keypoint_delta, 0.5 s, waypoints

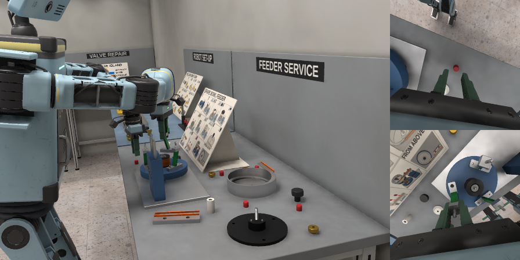R -141 350 1340, -1 100 0, -27 -1 -96, 19. L -274 440 1446, 0 100 0, -39 0 92, 31. Base. Camera 494, -2 24 97, 100 6 0

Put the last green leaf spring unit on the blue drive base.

R497512500498499482509500519 L499499500501501500501500500 B501500500
